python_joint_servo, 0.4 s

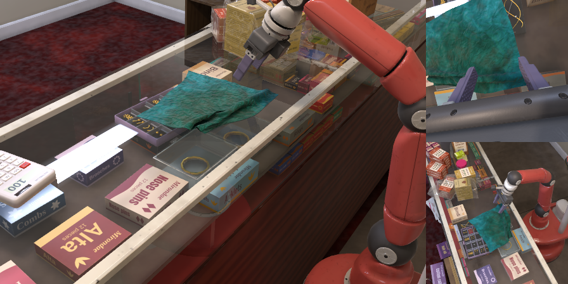R joints -5 -2 10 63 -6 92 12, 461 88 1000, 45 1 -89, 2 -100 0, 70. Torso joints 187. Camera -65 990 1510, 46 -68 -57, -81 -59 4
arm.servo_j([-0.091, -0.031, 0.170, 1.107, -0.096, 1.613, 0.215])
arm.gripper.move(0.070)
torso.move(0.187)

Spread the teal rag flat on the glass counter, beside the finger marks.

arm.servo_j([-0.161, 0.101, 0.233, 1.055, -0.179, 1.434, 0.270])
arm.gripper.move(0.085)
